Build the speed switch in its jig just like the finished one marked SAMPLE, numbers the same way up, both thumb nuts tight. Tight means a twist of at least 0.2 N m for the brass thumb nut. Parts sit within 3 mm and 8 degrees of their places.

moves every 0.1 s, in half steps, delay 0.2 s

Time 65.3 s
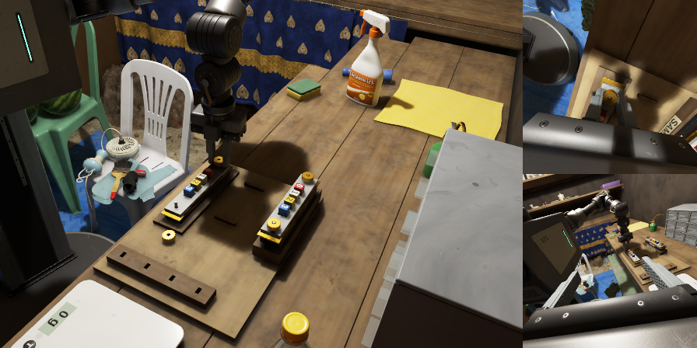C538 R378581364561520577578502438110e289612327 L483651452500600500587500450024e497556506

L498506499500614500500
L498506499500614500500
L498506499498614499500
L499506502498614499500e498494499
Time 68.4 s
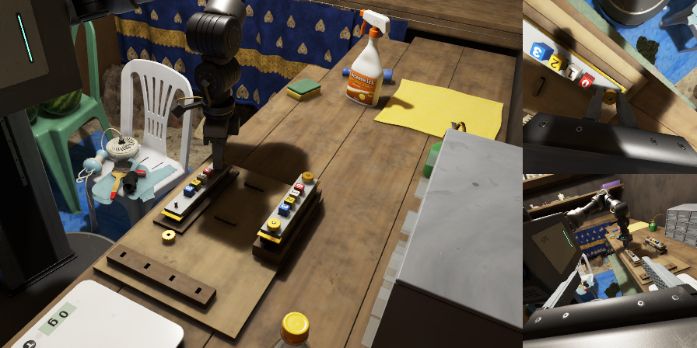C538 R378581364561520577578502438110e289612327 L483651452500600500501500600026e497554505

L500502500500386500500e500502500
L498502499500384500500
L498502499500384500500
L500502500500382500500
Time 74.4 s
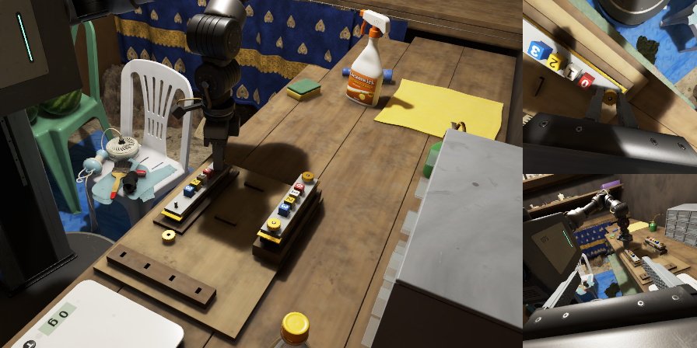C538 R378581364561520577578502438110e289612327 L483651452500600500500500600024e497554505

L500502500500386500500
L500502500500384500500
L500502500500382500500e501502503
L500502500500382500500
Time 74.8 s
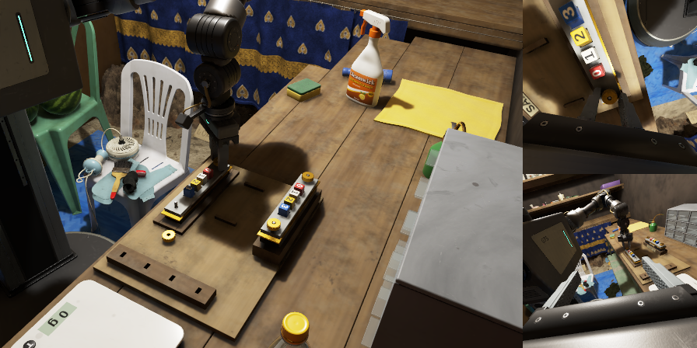C538 R378581364561520577578502438110e289612327 L483651452500600500438500578032e497556505

L498502499500382500500
L498504499500384500500e502508501
L500502500500382500500
L500502500500382500500
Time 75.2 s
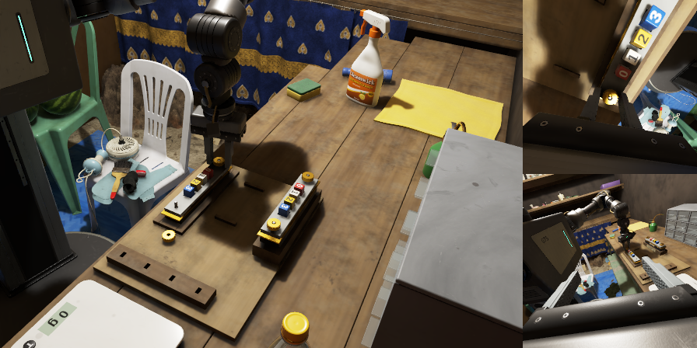C538 R378581364561520577578502438110e289612327 L483651452500600500400500506032e498557505

L499502502500382500500e501504503
L499502502500384500500
L500500500500384500500
L500502500500384500500e500504500
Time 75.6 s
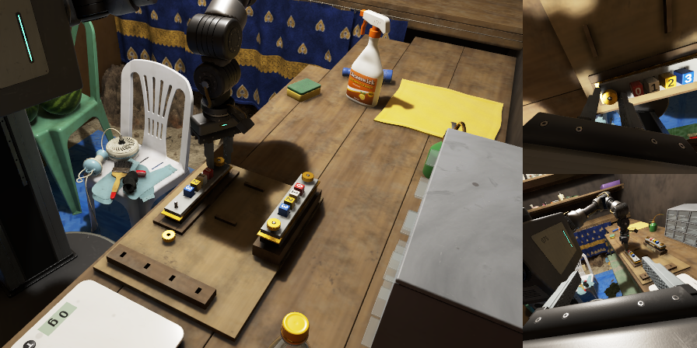C538 R378581364561520577578502438110e289612327 L483651452500600500428500431032e498558506

L502502501500382500500
L500502500500382500500
L500502500500382500500e500502500
L500504500500384500500
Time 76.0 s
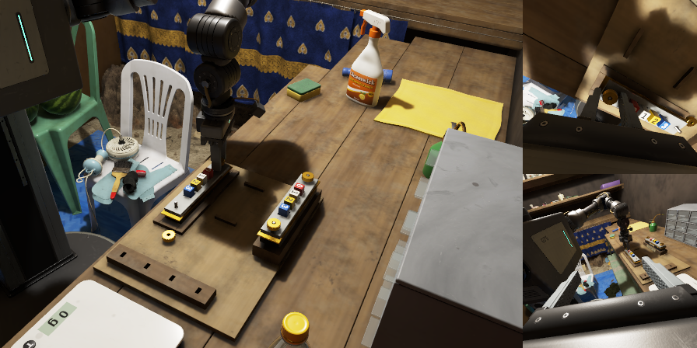C538 R378581364561520577578502438110e289612327 L483651452500600500502500400032e498560507

L500502500500384500500
L500502500499384502500e499496502
L500502500500384500500e497482497
L500502500500382500500
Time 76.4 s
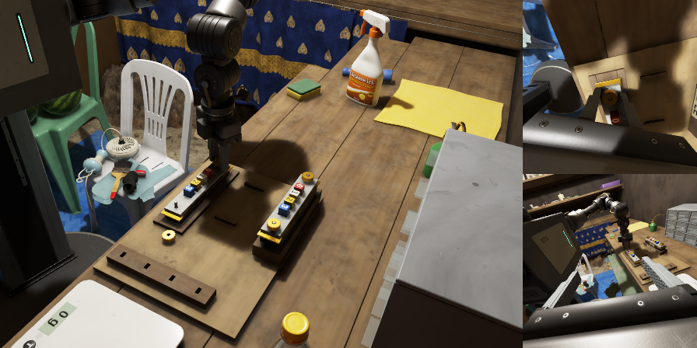C538 R378581364561520577578502438110e289612327 L483651452500600500575500433032e498560507

L498502499500382500500e500496500
L500502500499384502500
L500502500499384502500
L499502502500392500468e501504503
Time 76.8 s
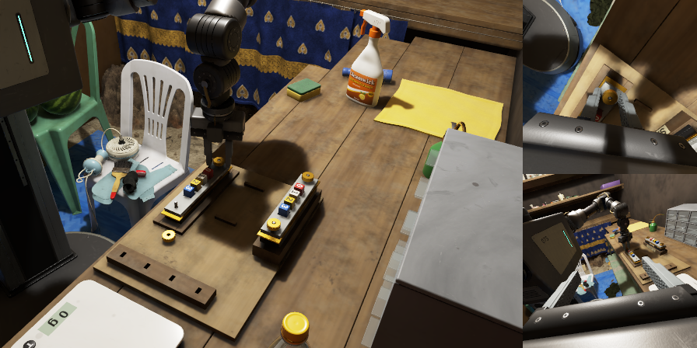C538 R378581364561520577578502438110e289612327 L483651452500600500600500510032e498559506

L500502500500444500500
L500504500500506500500
L500504500500564500500
L500504500500598500500e499492497
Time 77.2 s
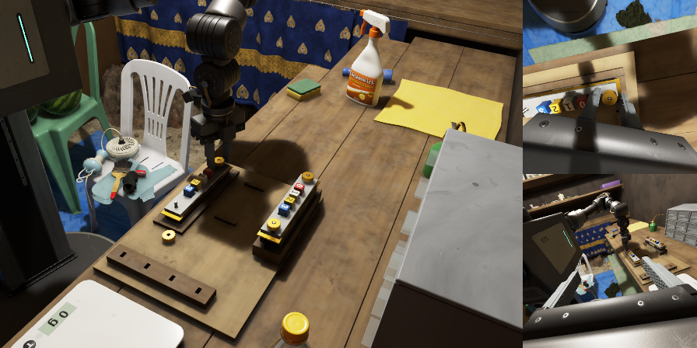C538 R378581364561520577578502438110e289612327 L483651452500600500580500560024e498560507

L500504500500614500500
L500504500500618500500
L500504500500618500500e498490499
L500504500501618498500
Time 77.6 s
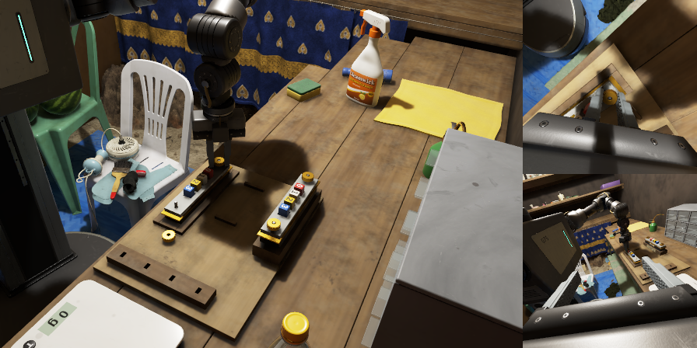C538 R378581364561520577578502438110e289612327 L483651452500600500600500497024e498559506

L500504500501618498500
L500504500500618500500
L500504500500618500500e498490499
L500504500500616500500
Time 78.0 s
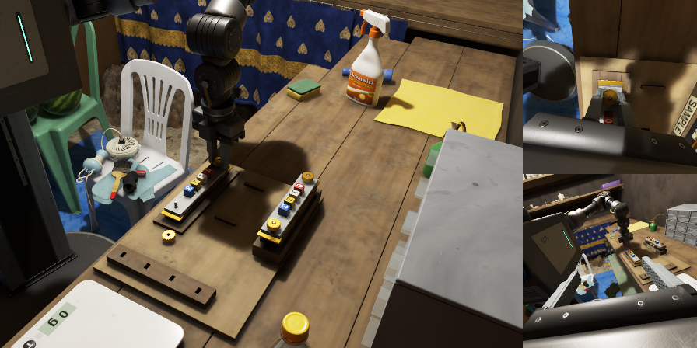C538 R378581364561520577578502438110e289612327 L483651452500600500565500424024e498558506

L500502500500618500500
L500502500500618500500
L500502500498618499500e497492497
L500502500498616499500
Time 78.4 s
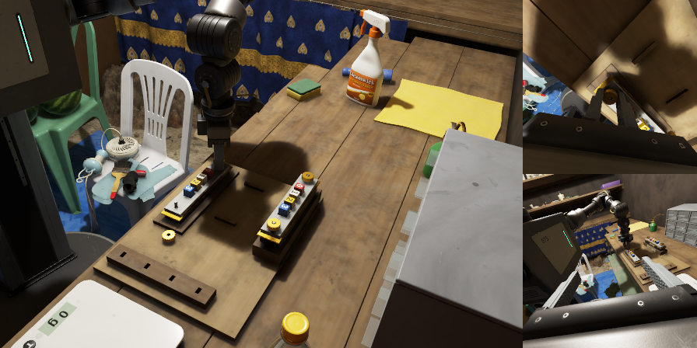C538 R378581364561520577578502438110e289612327 L483651452500600500489500401024e497556505

L500502500498616499500
L500502500500616500500e498490499
L500502500500618500500
L500502500500618500500
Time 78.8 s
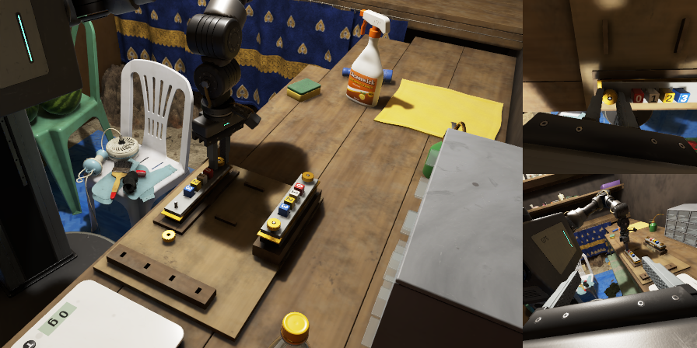C538 R378581364561520577578502438110e289612327 L483651452500600500419500441024e497555505

L500502500500618500500e497488497
L500502500500618500500
L500502500500618500500
L500502500500616500500
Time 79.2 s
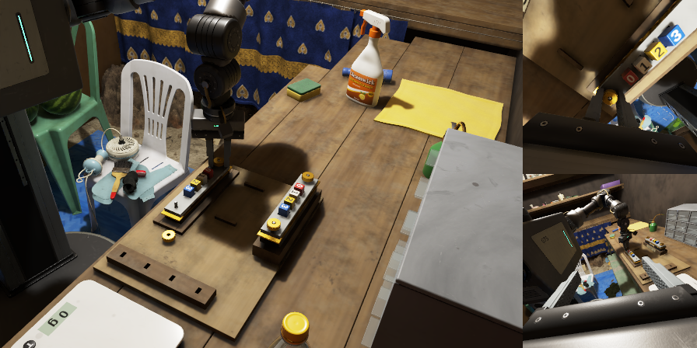C538 R378581364561520577578502438110e289612327 L483651452500600500402500520024e497553504

L500502500498616499500e502510505
L500502500498618499500
L500502500500618500500
L500502500500610500500
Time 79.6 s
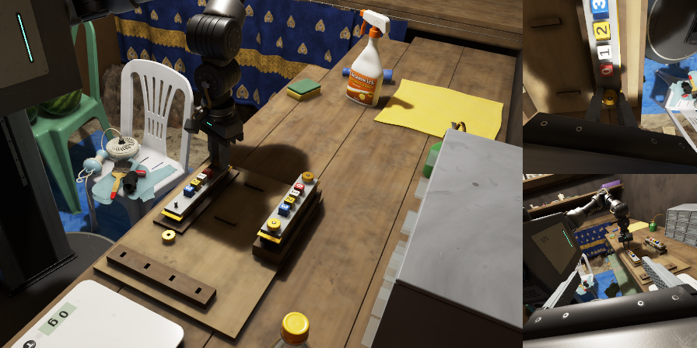C538 R378581364561520577578502438110e289612327 L483651452500600500447500585024e497554505

L500502500500572500500
hold
hold
hold
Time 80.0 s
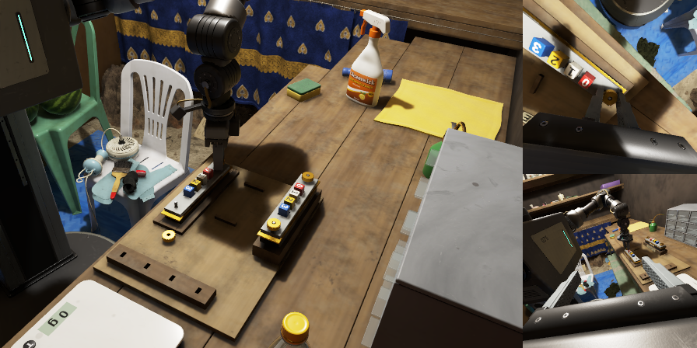C538 R378581364561520577578502438110e289612327 L483651452500600500508500600024e497554504

L500502500500484500510
L500502500500464500508
L500502500500430500500e499498502
L499502502500402500500
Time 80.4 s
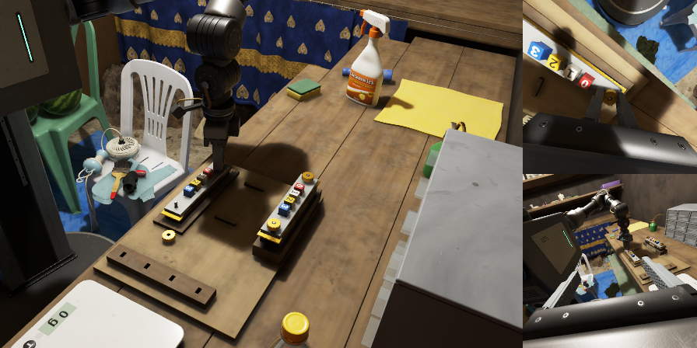C538 R378581364561520577578502438110e289612327 L483651452500600500501500600025e497554504

L500502500500386500500
L500502500500382500500e501502503
L500502500500382500500
L500502500500382500500
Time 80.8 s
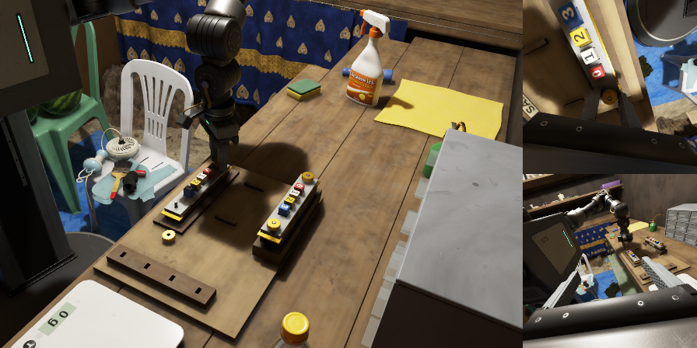C538 R378581364561520577578502438110e289612327 L483651452500600500437500578032e497555505

L500502500500382500500
L500502500500384500500
L499502502500384500500e501502503
L500502500500384500500
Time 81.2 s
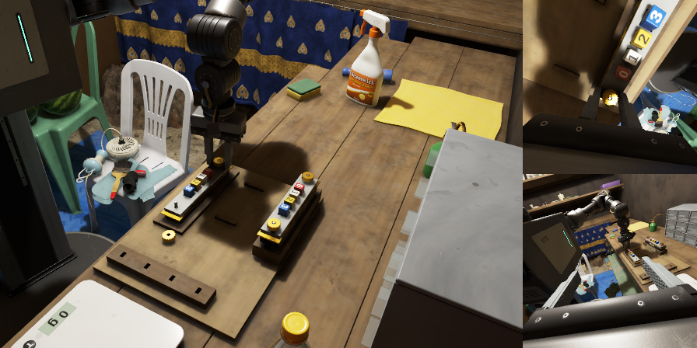C538 R378581364561520577578502438110e289612327 L483651452500600500400500506032e498557506

L500502500500382500500
L500502500500382500500e501504503
L499502502500384500500
L500502500500384500500
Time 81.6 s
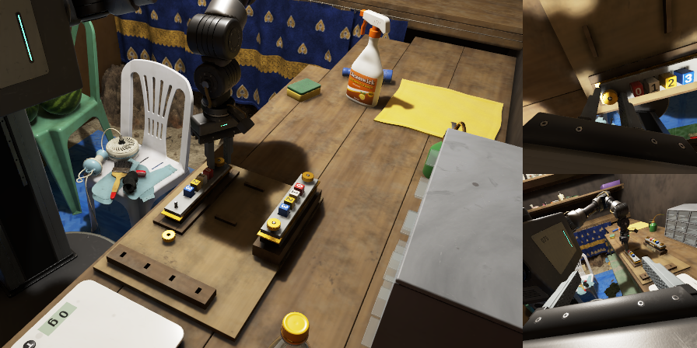C538 R378581364561520577578502438110e289612327 L483651452500600500428500431032e498558506

L500502500500382500500e501502503
L500502500500382500500
L500502500500384500500
L500502500499384502500
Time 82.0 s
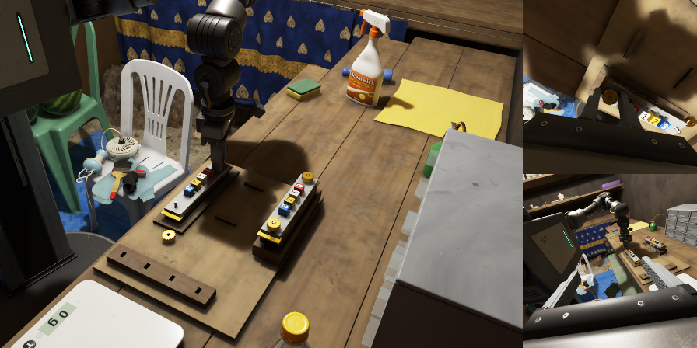C538 R378581364561520577578502438110e289612327 L483651452500600500502500400032e498559506

L500502500499382502500e501506503
L499504502500382500500
L500502500500382500500e498494495
L498502499500382500500e496482494
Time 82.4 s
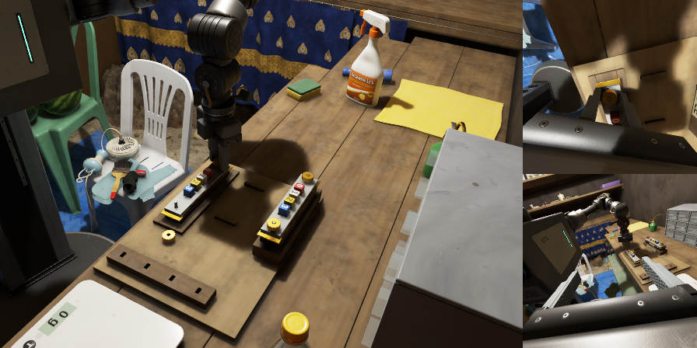C538 R378581364561520577578502438110e289612327 L483651452500600500574500433032e498561507

L501500498500384500500
L500502500499384502500e498496499
L499502502499382502500
L499502502500394500468
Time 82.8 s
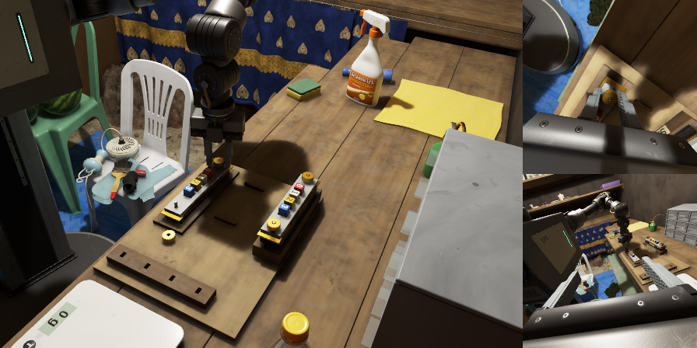C538 R378581364561520577578502438110e289612327 L483651452501600500600499510032e498559506

L500504500500444500500
L500504500500506500500
L500504500500564500500
L500502500500598500500e498488499
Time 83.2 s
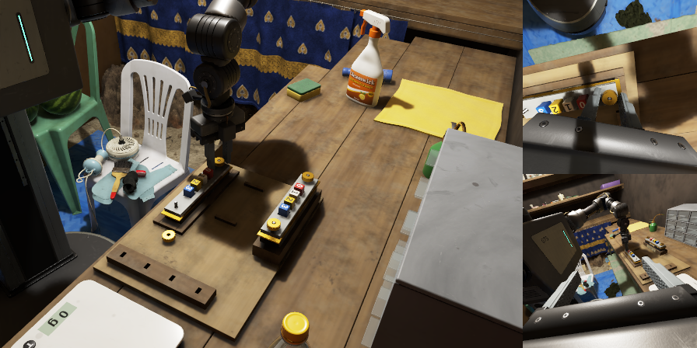C538 R378581364561520577578502438110e289612327 L483652452500600500580500560025e498560506

L500502500500614500500
L500502500500618500500
L500502500500618500500e498490499
L500502500500618500500
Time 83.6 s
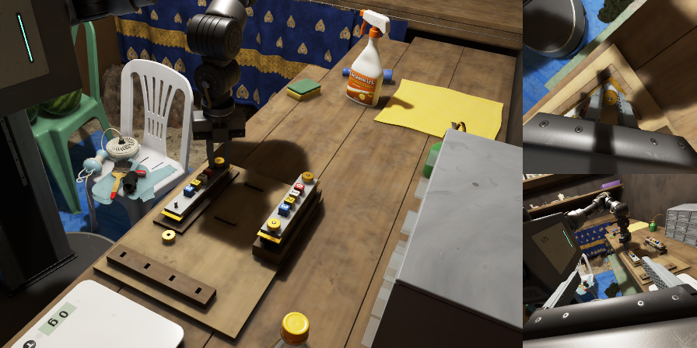C538 R378581364561520577578502438110e289612327 L483652452500600500600500497024e498559506

L500502500501618498500
L500502500501616498500
L500502500500616500500e497488497
L500502500500618500500
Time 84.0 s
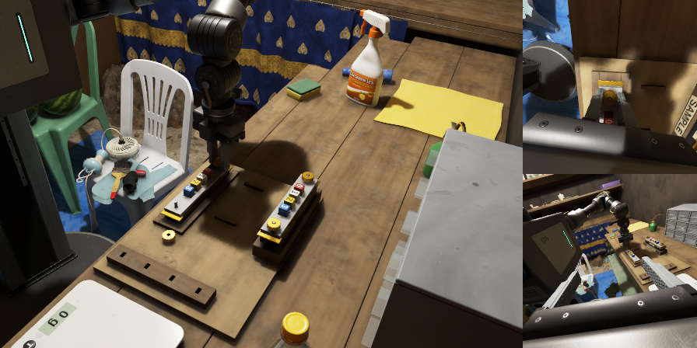C538 R378581364561520577578502438110e289612327 L483652452500600500565500424024e498557506

L500502500500620500500
L500502500500618500500
L500502500498616499500e498492499
L500502500498616499500
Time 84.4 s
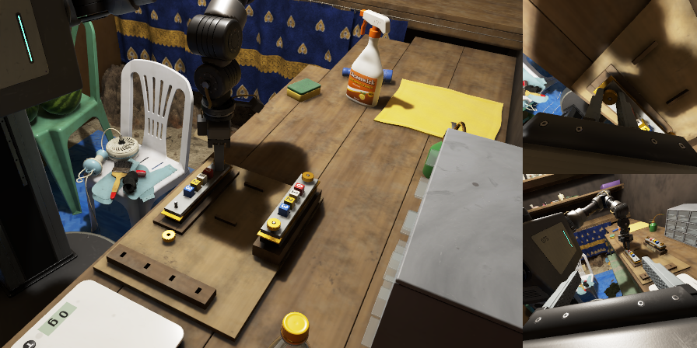C538 R378581364561520577578502438110e289612327 L483652452500600500488500401024e497556505

L500502500498618499500
L500502500500618500500e497490497
L499502502500618500500
L499502502500616500500
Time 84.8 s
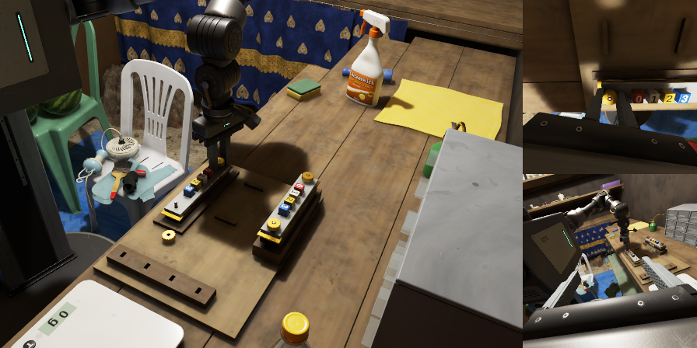C538 R378581364561520577578502438110e289612327 L483652452500600500419500441024e497554504

L500502500500616500500e498490499
L500502500500616500500
L500502500498616499500e500502504
L500502500500618500500
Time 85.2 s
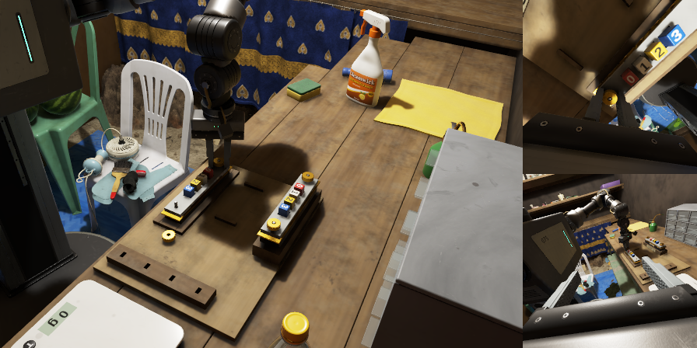C538 R378581364561520577578502438110e289612327 L483652452500600500402500519024e497553504

L500502500500618500500
L500502500500616500500
L500502500498616499500
L500502500498610499500
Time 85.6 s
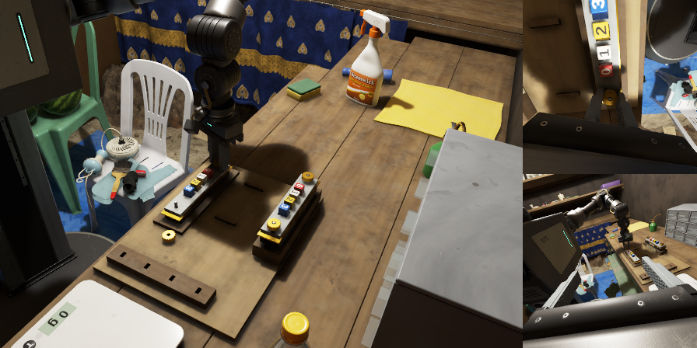C538 R378581364561520577578502438110e289612327 L483652452500600500448500585024e497553504

L500502500500572500500
L500502500500530500500
hold
hold
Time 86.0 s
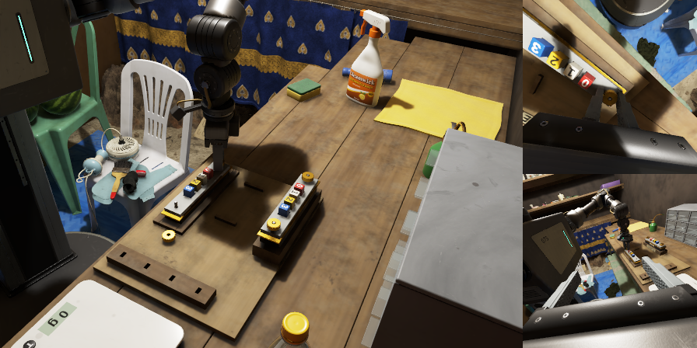C538 R378581364561520577578502438110e289612327 L483652452500600500507500600024e497553504

L500502500500484500510
L500502500500462500508
L500502500500430500500
L500502500500402500500e501500503
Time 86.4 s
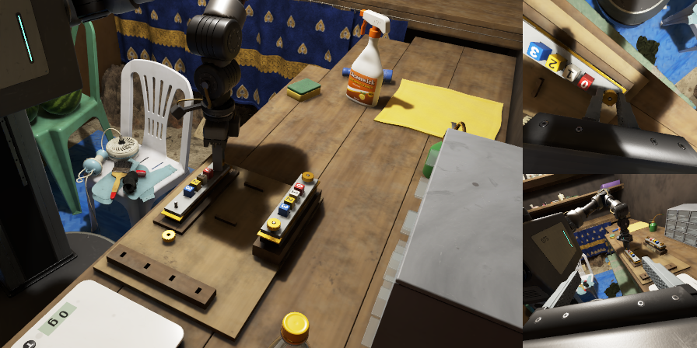C538 R378581364561520577578502438110e289612327 L483652452500600500501500600025e497554504

L500502500500386500500
L500500500500384500500
L499502502500384500500
L501502503500382500500e500500504
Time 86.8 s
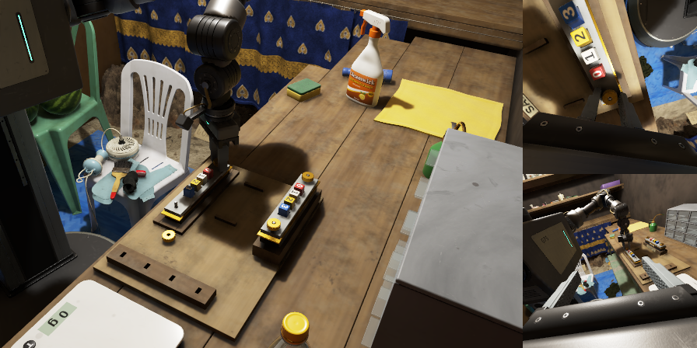C538 R378581364561520577578502438110e289612327 L483652452500600500437500578032e497555505

L500502500500382500500
L501502498500384500500
L498502499500382500500
L499502502500382500500e501504503
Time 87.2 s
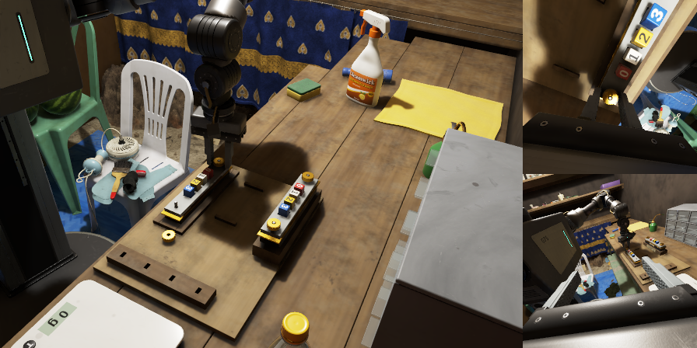C538 R378581364561520577578502438110e289612327 L483652452500600500400500507032e497556505

L499502502500384500500
L500502500500384500500
L500502500500382500500
L500502500500382500500e501502503
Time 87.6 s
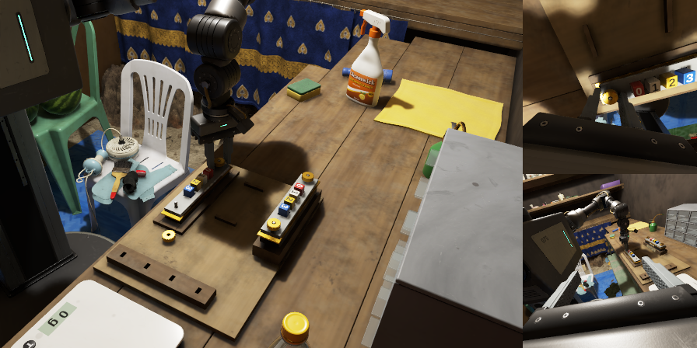C538 R378581364561520577578502438110e289612327 L483652452500600500427500432032e498558506

L500502500500382500500
L500502500500382500500
L500502500500382500500e501504503
L500502500500382500500
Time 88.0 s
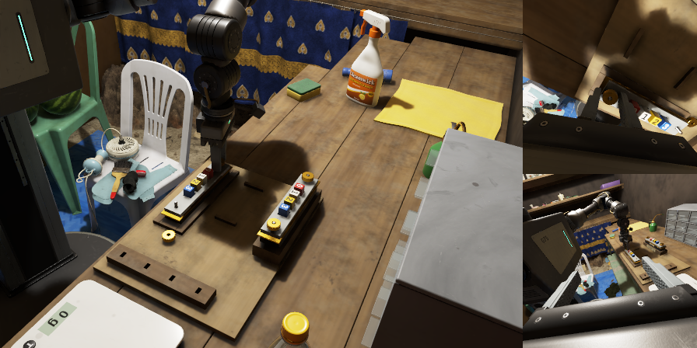C538 R378581364561520577578502438110e289612327 L483652452500600500501500400032e498559506

L500502500499384502500
L500502500499382502500e501506503
L500502500500384500500
L500502500500382500500
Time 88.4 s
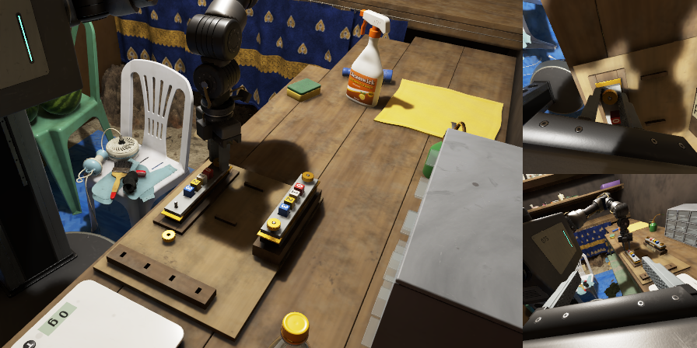C538 R378581364561520577578502438110e289612327 L483652452500600500574500433032e498560507

L500504500500382500500e497486497
L500502500500384500500
L500500500500384500500e497488497
L499502502499392502468
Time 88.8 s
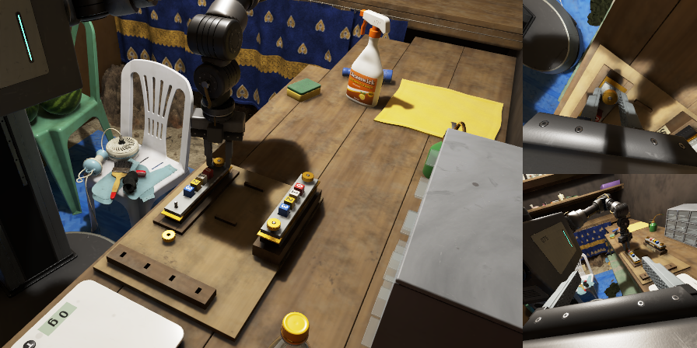C538 R378581364561520577578502438110e289612327 L483652452500600500600500510032e498559506

L500502500499444502500
L500504500500506500500
L500502500500564500500
L500502500500598500500e498488499
